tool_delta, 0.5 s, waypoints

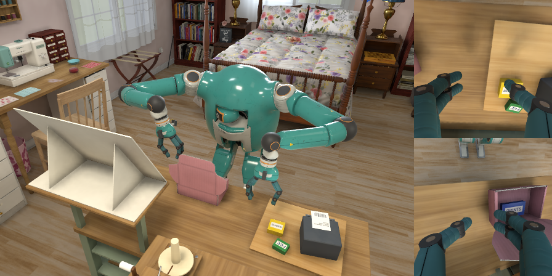R -143 746 1082, 24 96 -12, 88 -27 -40, 37, tips 0 -28 145, 12 26 147, -12 26 147. L 217 799 867, -6 99 -14, 92 0 -40, 71, tips 0 45 146, 12 -43 147, -12 -43 147. Base. Camera 884, 0 52 85, 100 -1 0

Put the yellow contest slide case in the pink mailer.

Rt500500500i500500500m500500500 L442579517500498499501t500499500i500499500m500499500 B500500500
